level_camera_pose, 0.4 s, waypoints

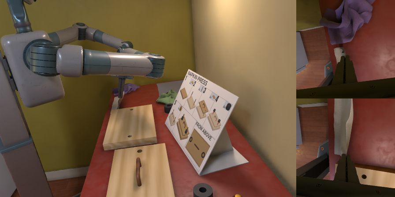R -233 467 1302, -27 96 -2, 96 26 -8, 2. L -242 467 1532, -27 96 -1, 96 27 4, 2. Base. Camera 565, -5 36 93, 99 14 0
R442617576473596498596526492002 L440617633473596499596527504002 B500500500

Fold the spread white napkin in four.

R450623576463593498592536488000 L448623633463593499593537504000
